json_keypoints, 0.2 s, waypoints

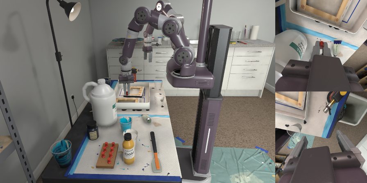R 321 -439 241, 1 -1 -100, 52 -86 1, 94. L 400 123 159, 0 1 -100, -97 -23 0, 13. Base. Camera 152 1191 648, 15 -90 -41, -99 -15 -2
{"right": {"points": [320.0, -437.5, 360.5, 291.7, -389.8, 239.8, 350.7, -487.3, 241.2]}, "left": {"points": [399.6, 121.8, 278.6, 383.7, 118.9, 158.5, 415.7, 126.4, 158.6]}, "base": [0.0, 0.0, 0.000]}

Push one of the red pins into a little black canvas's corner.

{"right": {"points": [319.4, -438.5, 360.9, 291.4, -389.8, 240.5, 349.6, -487.8, 241.2]}, "left": {"points": [437.6, 86.5, 262.9, 428.9, 83.6, 142.8, 448.1, 89.3, 143.0]}}
